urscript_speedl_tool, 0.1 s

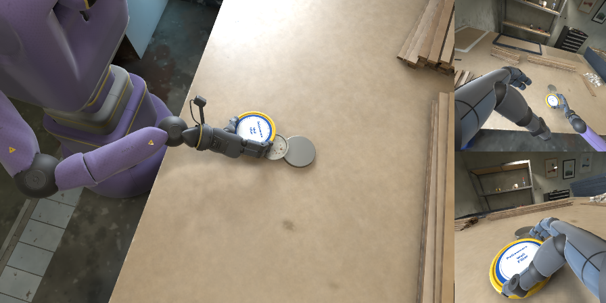R 60 757 356, 65 59 48, 69 -19 -70, 83, tips 26 -19 99, 26 94 105, 7 94 104. L -58 387 691, -14 63 -77, -97 -24 -2, 83, tips 17 11 104, 26 -92 107, 7 -92 107. Camera 776, 0 92 38, 100 0 0

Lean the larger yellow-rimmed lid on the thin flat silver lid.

speedl(in_tool([-0.005, -0.001, 0.000, 0.05, 0.01, 0.07]), a=5) # right
rq_move(2) # right
set_thumb([-0.005, 0.018, 0.006]) # right
set_index([0.000, -0.010, 0.004]) # right
set_middle([0.000, 0.000, 0.000]) # right
speedl(in_tool([0.000, 0.000, 0.000, 0.00, 0.00, 0.00]), a=5) # left
rq_move(0) # left
set_thumb([0.000, 0.000, 0.000]) # left
set_index([0.000, 0.000, 0.000]) # left
set_middle([0.000, 0.000, 0.000]) # left
